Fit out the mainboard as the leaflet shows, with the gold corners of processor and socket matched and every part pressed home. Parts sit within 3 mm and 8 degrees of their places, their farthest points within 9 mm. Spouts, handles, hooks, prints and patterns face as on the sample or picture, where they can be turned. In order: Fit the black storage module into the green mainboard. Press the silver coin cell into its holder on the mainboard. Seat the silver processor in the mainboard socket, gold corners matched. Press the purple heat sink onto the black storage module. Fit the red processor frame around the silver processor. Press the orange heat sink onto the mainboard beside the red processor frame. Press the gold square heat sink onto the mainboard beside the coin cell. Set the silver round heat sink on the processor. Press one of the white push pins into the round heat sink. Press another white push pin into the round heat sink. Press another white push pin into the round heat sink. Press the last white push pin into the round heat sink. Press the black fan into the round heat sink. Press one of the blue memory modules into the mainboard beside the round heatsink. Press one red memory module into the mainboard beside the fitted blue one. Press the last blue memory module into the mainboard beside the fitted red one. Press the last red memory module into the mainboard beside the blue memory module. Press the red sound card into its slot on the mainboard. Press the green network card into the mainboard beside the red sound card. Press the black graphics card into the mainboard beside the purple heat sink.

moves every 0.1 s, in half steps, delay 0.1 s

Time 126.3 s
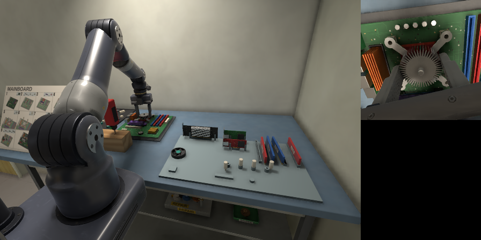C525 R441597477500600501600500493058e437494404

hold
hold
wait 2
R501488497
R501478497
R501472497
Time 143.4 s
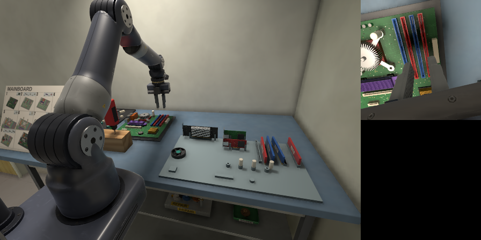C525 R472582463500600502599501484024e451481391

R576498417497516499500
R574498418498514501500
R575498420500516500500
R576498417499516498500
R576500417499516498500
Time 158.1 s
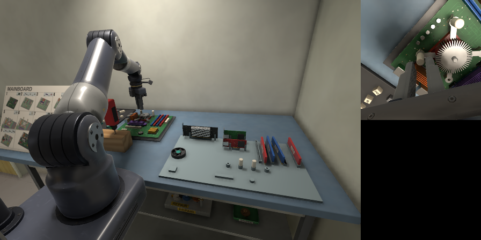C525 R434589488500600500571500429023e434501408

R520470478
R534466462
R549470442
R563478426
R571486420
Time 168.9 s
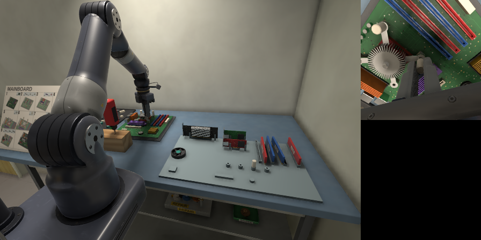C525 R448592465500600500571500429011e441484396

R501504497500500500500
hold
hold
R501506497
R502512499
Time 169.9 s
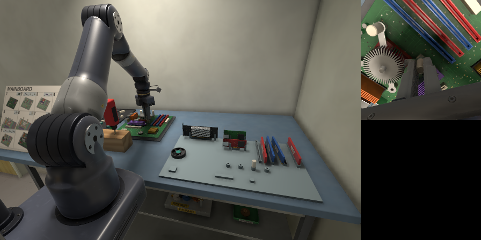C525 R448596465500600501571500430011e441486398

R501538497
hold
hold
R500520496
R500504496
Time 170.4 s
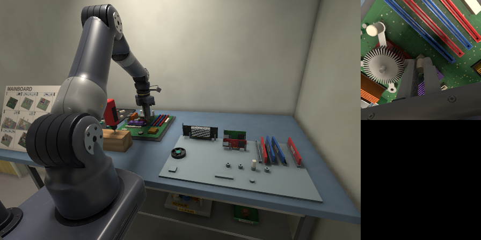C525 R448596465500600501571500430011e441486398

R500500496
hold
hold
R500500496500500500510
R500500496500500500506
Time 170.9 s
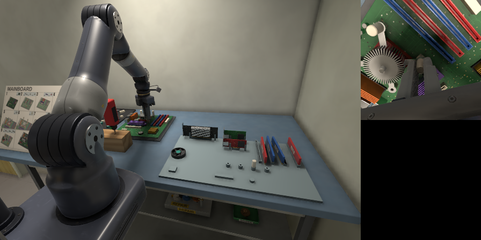C525 R448596465500600501571500430016e441486397

hold
hold
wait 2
R500486500
R500476500
R501472497
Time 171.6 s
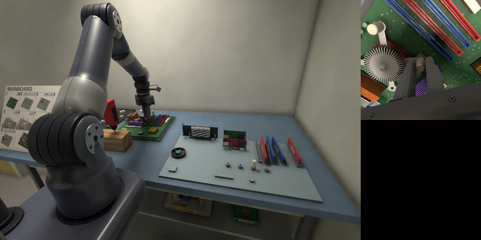C525 R447594465500600501571500430017e440485397

R501474497
R501482497
hold
hold
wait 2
R503490496500500500507
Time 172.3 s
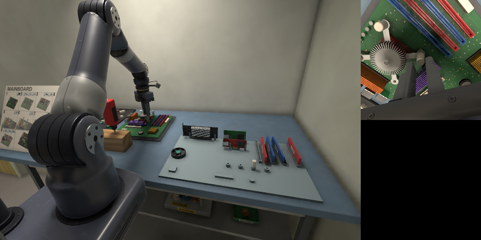C525 R447590465500600501571500430017e440483395

R504480495
R515466485
R528458472
R547458452500498500500
R562466438
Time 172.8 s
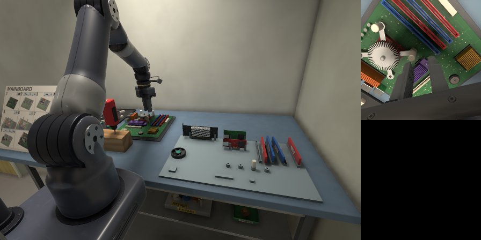C525 R452582461500600501571500430024e441479391

R573476428500498500500
R577486423500496500500
R577494423500496500500
R578496425500496500500
R578498425
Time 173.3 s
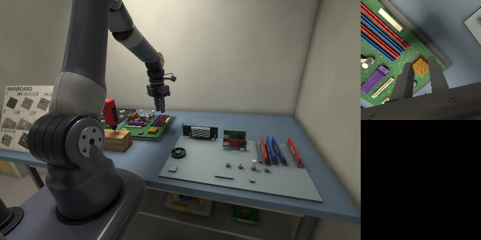C525 R474578439500600501574501433024e451469375

R577498423500498500500
R575498424499496498500
R577500423497496499500
R576500426498496501500
R578500425
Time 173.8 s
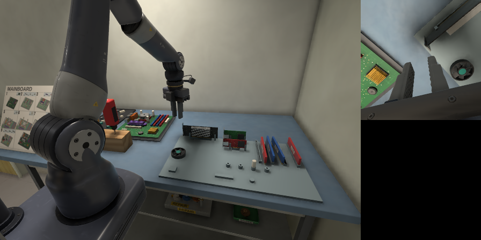C525 R495578418499600501576501435024e458465364

R575498424499498498500
R577498423499496498500
R576500426499496498500
R578500425499496498500
R576498426
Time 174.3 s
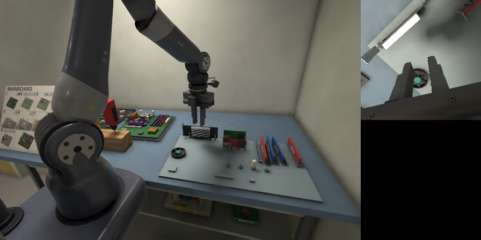C525 R516578397500600500578500437024e466465356

R578498425500498500500
R577500428500496500500
R576502426
R576506426499496498500
R576510426
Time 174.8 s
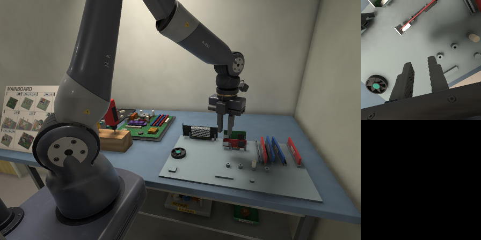C525 R537578377500600500580501440024e477468349

R573520429499498498500
R566530436
R551540450
R531542470
R513534486
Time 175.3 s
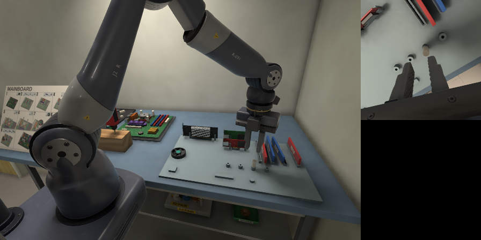C525 R553587362500600500581500441024e490475345

R503522496
R499510498500498500500
R500504500
hold
hold
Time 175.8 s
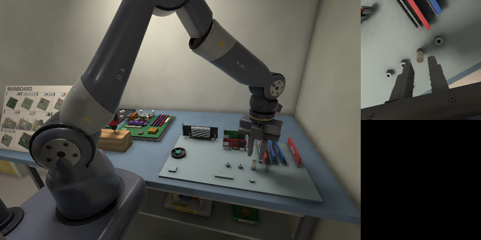C525 R554591361500600500581500441024e492477345

hold
hold
hold
R496500502
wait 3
R497506499
R497514499499502498500
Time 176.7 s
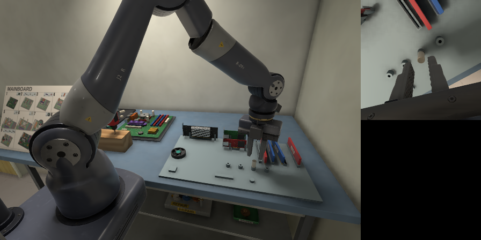C525 R554591361500600500581500441024e492477345

R497526499
R500534500
R500530500
R499518498
R497508499
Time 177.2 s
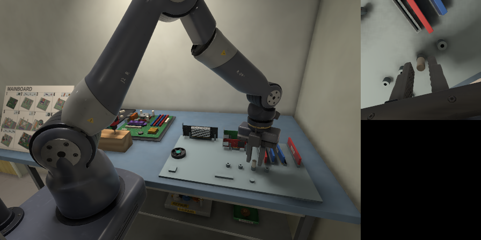C525 R554598361500600500581499441024e495480346

hold
hold
hold
R500498500500500500476
hold
hold
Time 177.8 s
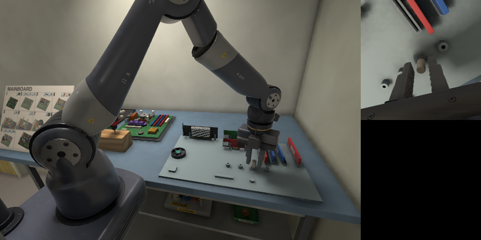C525 R554599361501600500581499441017e495480346

hold
hold
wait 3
R497490499
R497478499
R498460501
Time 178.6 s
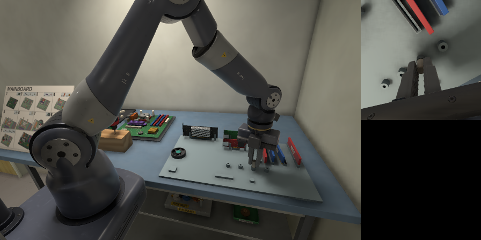C525 R553598361500600500581499441011e494479346

R496444502
R481430515500498500500
R462424531500496500500
R442434549500492500500
R428452561500488500500
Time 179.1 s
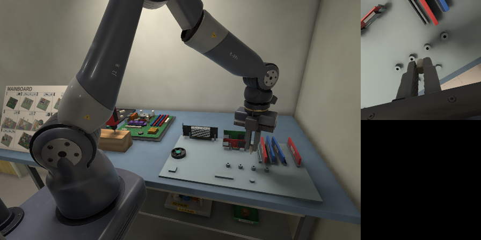C525 R548581366501600500582499442011e481470346

R418472568501486502500
R416484572501484502500
R416494572500484500500
R416498572500484500500
R416498572501482502500
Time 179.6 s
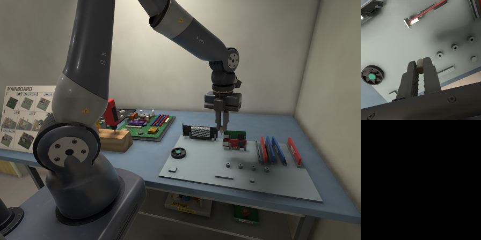C525 R526575386501600499589499455011e467464351

R417498569501482502500
R415500570501482502500
R416500572500484500500
R416500572500484500500
R418500571501484502500
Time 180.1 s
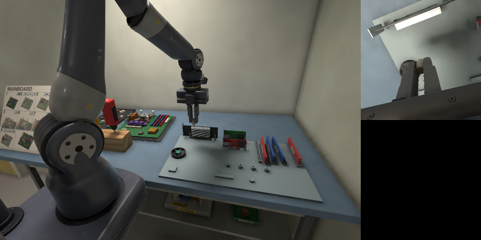C525 R503575406501600499595498470011e458463358

R418500571501482502500
R418500571501482502500
R418500571503484501500
R418498571503484501500
R418498571500482500500
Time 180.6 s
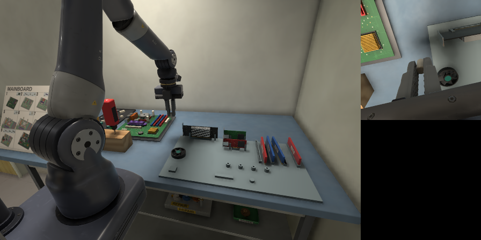C525 R480575426501600500599499485011e450464366

R418500571500482500500
R416500572501484502500
R418500571501484502500
R419500573501482502500
R419502573501482502500
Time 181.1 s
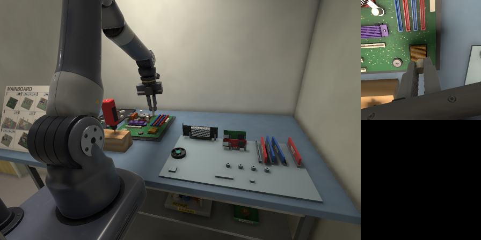C525 R457575446501600500600499502011e442470378

R418506571500484500500
R417514569502484499500
R422528566503488501500
R432540559501490502500
R453548543
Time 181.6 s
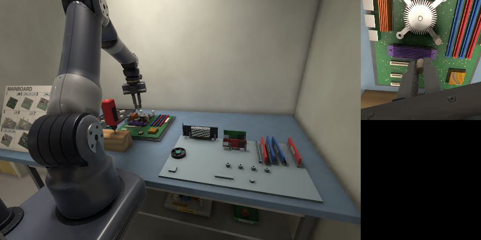C525 R436579463501600500599499515011e435478390

R470550525
R487538509
R498524501
R504512498
R503504496500498500500
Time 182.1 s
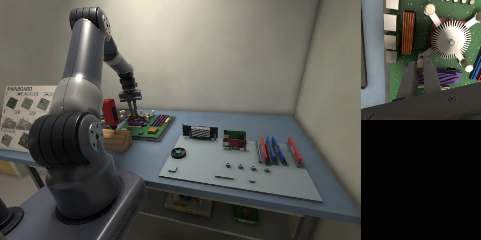C525 R429591470501600500598499517011e431487399

hold
hold
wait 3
R503498496
R504498495
hold
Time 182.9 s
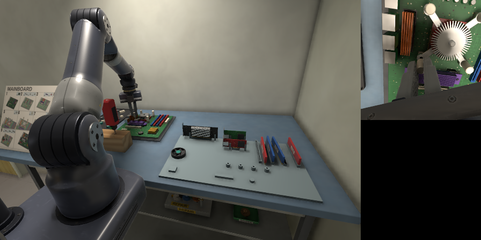C525 R429591470501600500598499518011e431487399

hold
hold
R499502498503500501500
R499506498
R499508498
R501508497
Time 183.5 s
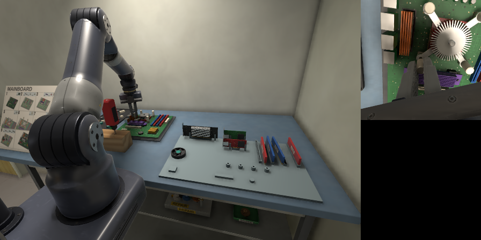C525 R429592470501600501598499518011e431487399

R501506497
hold
hold
R501506497
R502512499
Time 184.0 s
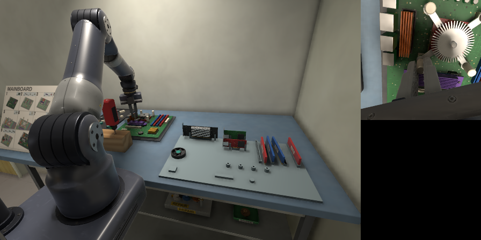C525 R429594470501600501598499518011e431487399

R502518499
R502522499
R502526499
R502530499
R501534497
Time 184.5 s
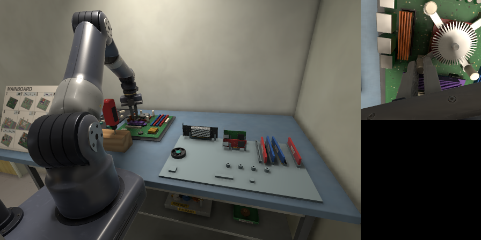C525 R429596470500600501598499518011e431489400

R501538497
R501540497
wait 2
R501520497
R501504497500500500500
R501500497
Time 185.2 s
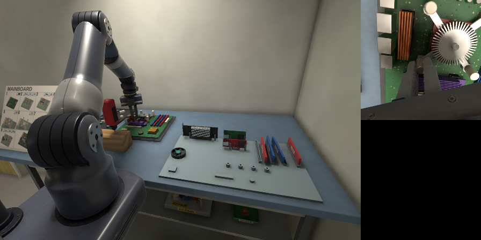C525 R429596470501600501598499518011e431488400

hold
hold
R501500497502500499510
R501500497502500499506
hold
hold
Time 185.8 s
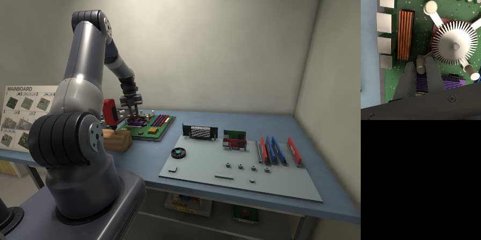C525 R429596470501600502598499518017e431488400

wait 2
R501486497
R501474497
R501470497
R502474499
R502484499
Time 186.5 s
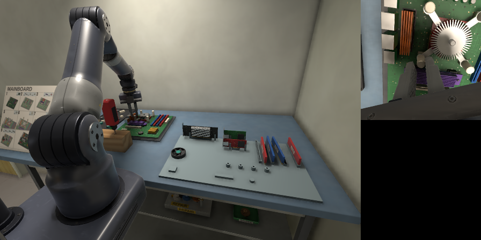C525 R429590470501600502598499518017e431486398

R501494497
hold
hold
R503490496500500500540
R507480492500502500540
R521472480501502502540
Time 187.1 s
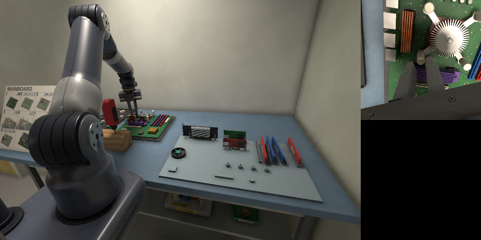C525 R429588469501600502598499518027e431484396

R539468466501504502540
R557470449500510500536
R570478436500514500500
R577486427498518501500
R581490423498520501500
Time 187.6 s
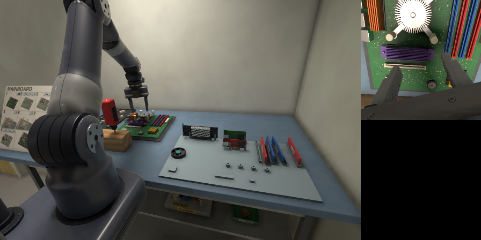C525 R445582455500600502600500507071e439474385

R580494421499520498500
R576496421499520498500
R572498419500520500500
R568500414498520501500
R565500409497520499500
